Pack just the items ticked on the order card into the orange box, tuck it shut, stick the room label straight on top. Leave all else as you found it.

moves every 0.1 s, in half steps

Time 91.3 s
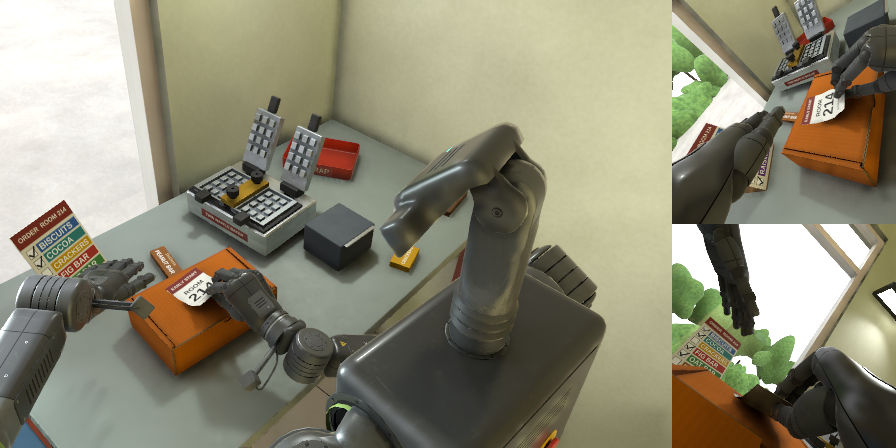C538 R458690431435547560462412528000t515541623i522551625m504552625r488546621l473549609e572711420 L424683406500599514499514401029t556396574i526356597m505347602r483355598l460377585e423636298

hold
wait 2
R501500502 L503502501
hold
hold
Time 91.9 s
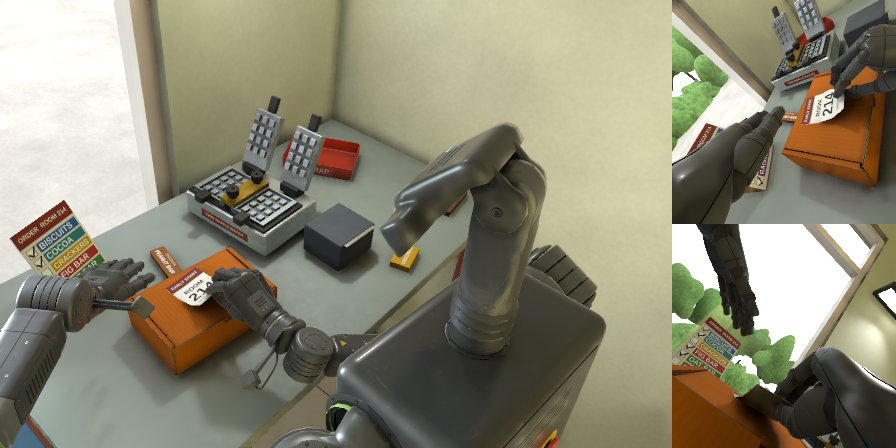C538 R458690432436547560462412528000t515541623i522551625m504552625r488546621l473549609e572711420 L424683406500599514499514401029t556396574i526356597m505347602r483355598l460377585e423636298

hold
R501496502498504501500
R501490502496508505500
R501490502494512506500
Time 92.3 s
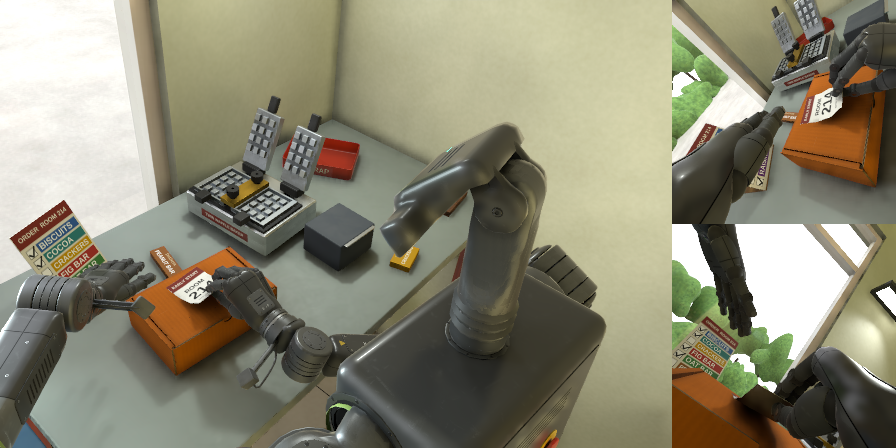C538 R458688432436547561463412530000t515541623i522551625m504552625r488546621l473549609e571711419 L424683406500599514499514401029t556396574i526356597m505347602r483355598l460377585e423636298

R501496502494512506500m501495497
R502502499493512504500
R504508499495512503500
hold
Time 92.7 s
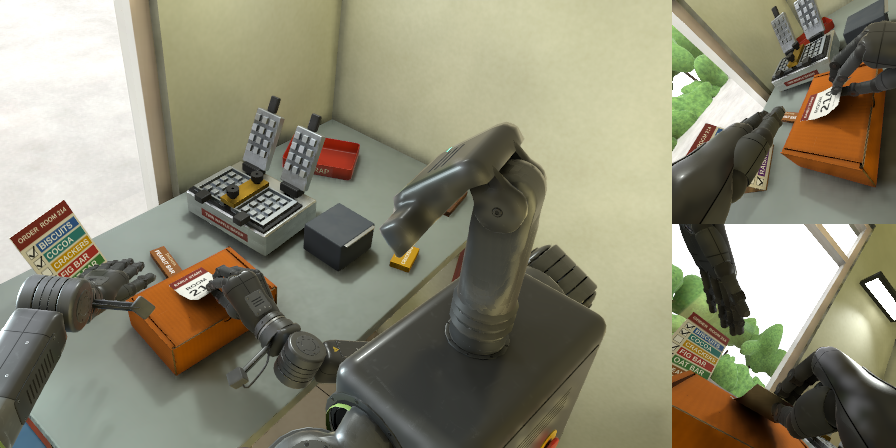C538 R459688432440548564469412536000t516540624i522551625m505552624r488546621l473549609e568712414 L424683406500599514499514401029t556396574i526356597m505347602r483355598l460377585e423636298

hold
R502502499
hold
hold
hold
